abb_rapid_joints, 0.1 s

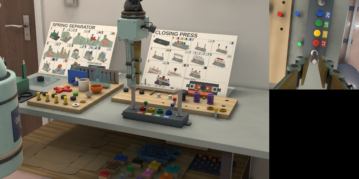R joints -9 30 132 0 18 40, 574 84 150, 0 0 -100, -52 -85 0, 26. Torso joints 152. Base. Camera 387 -1381 579, 12 94 -30, 99 -13 0
MoveAbsJ [-8.8,29.8,132.4,0.2,17.6,40.2], vmax, fine, tool0;
g_MoveTo 26.1;
Set_torso [152.2];
Set_base [0.0,0.0,0.0];

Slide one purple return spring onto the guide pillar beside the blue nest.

MoveAbsJ [-9.0,28.5,128.7,0.1,22.9,40.5], vmax, fine, tool0;
Set_base [0.1,-0.1,0.0];
